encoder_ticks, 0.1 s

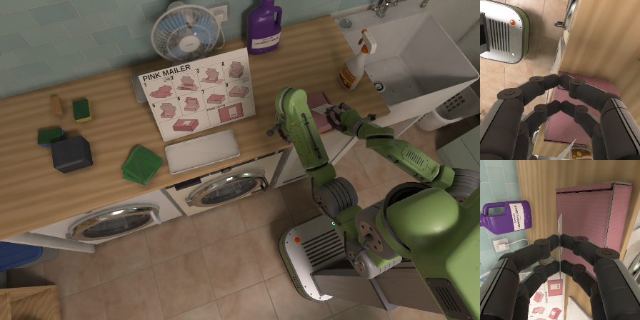R joints -38 -52 84 75 -11 -77 -117, 506 -18 1077, 79 0 -61, -61 0 -79, 0, tips 18 -6 146, 18 5 147, -18 5 146, -18 -7 146. L joints 2 -18 88 43 67 -145 -110, 502 177 1059, 3 -15 -99, 98 19 0, 0, tips 19 5 146, 18 -8 146, -18 -5 146, -18 8 146. Torso joints 820. Base. Camera 131 550 2021, 33 -16 -93, -39 -92 2
1610,1455,3000,2904,1921,1168,717,0,18,-6,146,18,5,147,-18,5,146,-18,-7,146,2074,1842,3050,2537,2810,402,796,0,19,5,146,18,-8,146,-18,-5,146,-18,8,146,820,0,0,2048

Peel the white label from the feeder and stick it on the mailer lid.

1615,1469,2997,2890,1922,1173,712,0,18,4,141,18,-7,141,-18,-5,142,-18,5,141,2077,1880,3031,2510,2829,410,785,0,19,3,145,18,-5,145,-18,-1,145,-18,5,144,820,0,0,2048
